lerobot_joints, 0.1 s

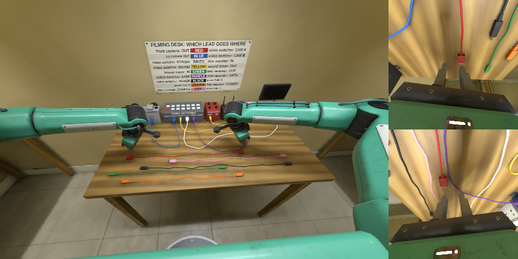R joints 94 44 -104 109 75 -100 148, 557 -278 70, 6 -42 -90, 99 14 0, 27. L joints 99 42 -111 110 -104 94 -34, 558 267 69, 10 41 -91, -97 23 0, 28. Torso joints 584. Base. Head -4 43. Camera 138 -6 560, 73 -5 -68, -7 -100 0
{"right_j1.pos": 93.5, "right_j2.pos": 43.5, "right_j3.pos": -104.3, "right_j4.pos": 109.4, "right_j5.pos": 74.9, "right_j6.pos": -99.5, "right_j7.pos": 148.1, "right_grip.pos": 24, "left_j1.pos": 98.8, "left_j2.pos": 41.7, "left_j3.pos": -111.0, "left_j4.pos": 110.5, "left_j5.pos": -103.7, "left_j6.pos": 93.7, "left_j7.pos": -34.3, "left_grip.pos": 25, "t1.pos": 584.3, "forward.pos": 0.0, "left.pos": 0.0, "turn_left.pos": 0.0, "pan.pos": -4.0, "tilt.pos": 43.0}

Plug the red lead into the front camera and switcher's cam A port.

{"right_j1.pos": 92.5, "right_j2.pos": 42.9, "right_j3.pos": -103.3, "right_j4.pos": 110.0, "right_j5.pos": 77.5, "right_j6.pos": -101.6, "right_j7.pos": 155.4, "right_grip.pos": 24, "left_j1.pos": 98.7, "left_j2.pos": 45.1, "left_j3.pos": -111.1, "left_j4.pos": 112.1, "left_j5.pos": -102.6, "left_j6.pos": 95.1, "left_j7.pos": -30.3, "left_grip.pos": 25, "t1.pos": 584.2, "forward.pos": -0.2, "left.pos": 0.1, "turn_left.pos": 0.0, "pan.pos": -4.0, "tilt.pos": 43.0}
